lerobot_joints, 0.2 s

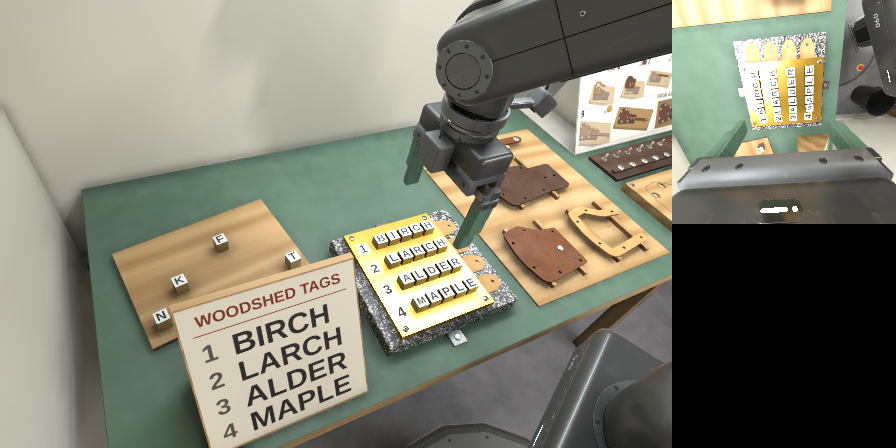R joints -6 21 108 0 51 121, 422 -29 173, 0 0 -100, -90 43 0, 110. Torso joints 481. Base. Camera 300 381 554, 37 -57 -74, -76 -64 10
{"j1.pos": -5.6, "j2.pos": 20.9, "j3.pos": 107.7, "j4.pos": 0.2, "j5.pos": 51.2, "j6.pos": 121.0, "grip.pos": 100, "t1.pos": 480.6, "forward.pos": 0.0, "left.pos": 0.0, "turn_left.pos": 0.0}

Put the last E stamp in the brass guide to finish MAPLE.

{"done": true}
